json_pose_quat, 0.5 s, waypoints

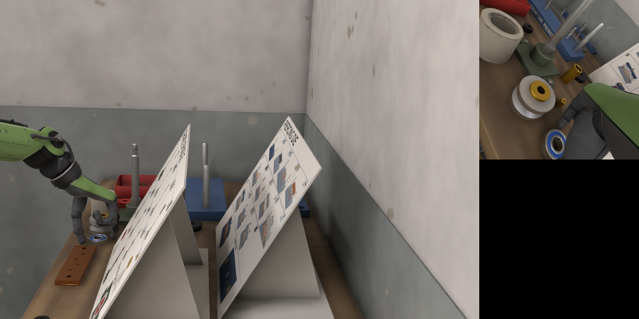R 327 -415 16, -6 -13 -99, 90 -43 0, 33, tips 15 14 125, 15 80 126, 6 44 74, -10 40 66. Base. Camera -558 -1368 518, 80 54 -25, 57 -82 3
{"arm": {"position": [0.327, -0.415, 0.016], "rotation": [0.038, 0.843, 0.533, -0.062], "gripper": 0.033, "thumb": [0.015, 0.014, 0.125], "index": [0.015, 0.080, 0.126], "middle": [0.006, 0.044, 0.074], "ring": [-0.010, 0.040, 0.066]}, "base": [0.000, 0.000, 0.000]}

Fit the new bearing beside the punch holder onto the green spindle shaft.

{"arm": {"position": [0.327, -0.417, 0.016], "rotation": [-0.022, 0.925, 0.377, 0.053], "index": [0.016, 0.080, 0.126], "middle": [0.006, 0.044, 0.073]}}
